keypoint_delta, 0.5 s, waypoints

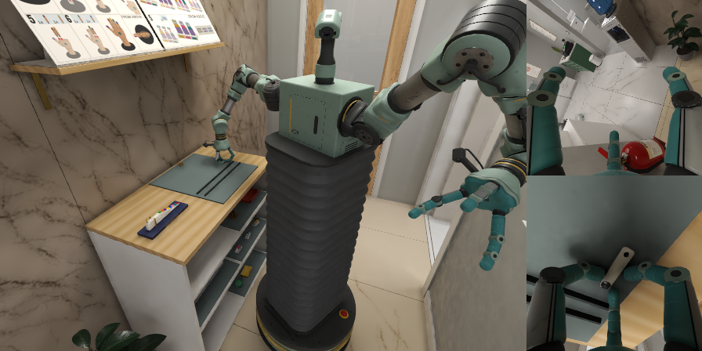R -240 725 1384, 0 100 1, 42 0 91, 30, tips 0 -23 132, 20 12 132, -20 12 132. L 351 340 381, -78 41 -47, -37 30 88, 142, tips 0 82 147, 71 -41 147, -71 -41 147. Base. Camera 732, -1 51 86, 100 1 0

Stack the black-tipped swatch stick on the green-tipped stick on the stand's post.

R500501500505499511495499488t500504500i494497500m506497500 L500500500499500500500500500 B500500500
